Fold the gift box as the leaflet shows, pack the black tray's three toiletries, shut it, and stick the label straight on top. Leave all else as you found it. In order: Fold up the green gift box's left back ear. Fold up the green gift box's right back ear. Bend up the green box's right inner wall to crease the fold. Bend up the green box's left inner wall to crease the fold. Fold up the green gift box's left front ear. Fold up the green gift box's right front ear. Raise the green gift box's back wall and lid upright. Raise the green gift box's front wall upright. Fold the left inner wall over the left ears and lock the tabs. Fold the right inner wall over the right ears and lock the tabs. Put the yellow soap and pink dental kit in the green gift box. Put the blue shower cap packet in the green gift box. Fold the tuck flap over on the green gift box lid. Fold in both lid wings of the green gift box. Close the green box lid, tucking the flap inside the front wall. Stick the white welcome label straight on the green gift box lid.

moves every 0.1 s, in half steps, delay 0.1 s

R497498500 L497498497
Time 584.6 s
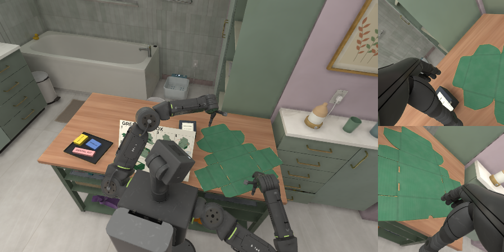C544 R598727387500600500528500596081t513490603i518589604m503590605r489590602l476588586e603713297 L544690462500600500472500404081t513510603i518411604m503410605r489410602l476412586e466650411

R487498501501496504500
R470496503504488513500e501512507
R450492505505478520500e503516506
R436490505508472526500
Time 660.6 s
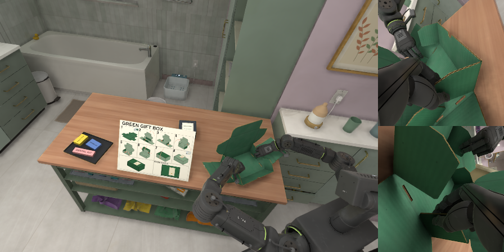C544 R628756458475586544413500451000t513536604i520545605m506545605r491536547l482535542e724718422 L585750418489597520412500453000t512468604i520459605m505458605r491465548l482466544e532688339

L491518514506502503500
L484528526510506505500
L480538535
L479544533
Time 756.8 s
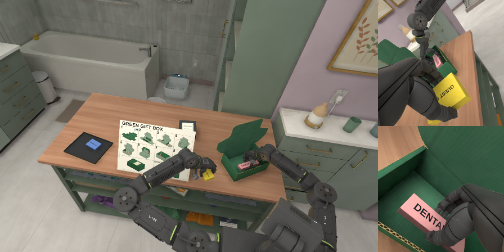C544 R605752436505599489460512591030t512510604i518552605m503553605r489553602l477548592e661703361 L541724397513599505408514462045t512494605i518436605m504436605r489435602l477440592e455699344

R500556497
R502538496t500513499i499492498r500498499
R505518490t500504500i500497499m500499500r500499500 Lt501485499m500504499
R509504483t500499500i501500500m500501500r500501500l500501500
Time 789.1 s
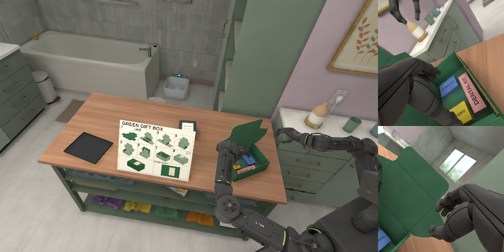C544 R636701445465586537444449565026t513520604i518559605m503559605r490559602l477561592e738692426 L588731426515598509413518453081t513511603i518411604m503411605r489410602l477414587e554703340

R409460514515518519500e402456501 L426492424493494510500
R427466510512516516500e422454493 L437494433494496511500
R456478506e451464491 L459496456
R481490504
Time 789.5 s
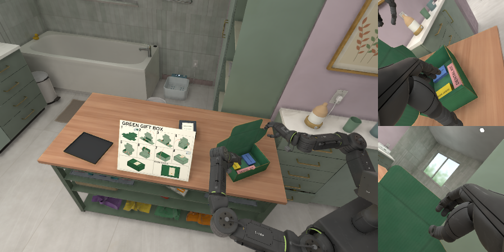C544 R618693448461578549458438566026t513520604i518559605m503559605r490559602l477561592e720685427 L574730412509599506414511450081t513511603i518411604m503411605r489410602l477414587e549700327

hold
R504500502501500501500
hold
hold
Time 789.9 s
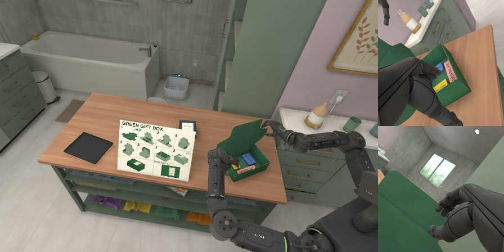C544 R616692449460576551460436566026t513520604i518559605m503559605r490559602l477561592e717682426 L572730409507600505414509450081t513511603i518411604m503411605r489410602l477414587e549700325

hold
hold
R506498500 L504498499
L506498500
R506498500
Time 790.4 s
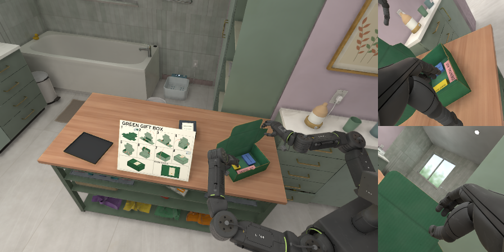C544 R616692449460576551460436565026t513520604i518559605m503559605r490559602l477561592e717683426 L571730409507600505414509450081t513511603i518411604m503411605r489410602l477414587e549700325

hold
hold
hold
R485486519506500503500 L498516521
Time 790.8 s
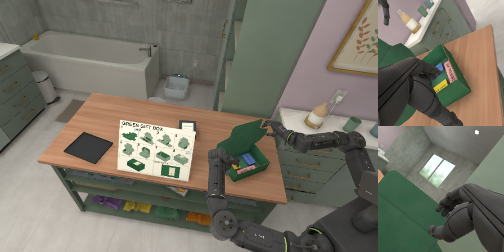C544 R616692449460576551460435565026t513520604i518559605m503559605r490559602l477561592e718683426 L572730409507600505414509450081t513511603i518411604m503411605r489410602l477414587e549700325

R468474539510500505500 L496538539
R456464552510500505500 L496560539
R456466555508500503500 L498570524
R466486543506500503500e465502497 L501556507
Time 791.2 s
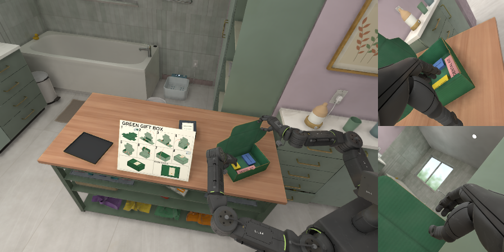C544 R610688457459573554462432563026t513520604i518559605m503559605r490559602l477561592e714683426 L571737415508600504414509450081t513511603i518411604m503411605r489410602l477414587e550702330

R476516530e476512501 L503534500
R484538521503500503500e481522504 L503518497
R488548519503500503500 L504514499
R490554512506500503500 L503514500
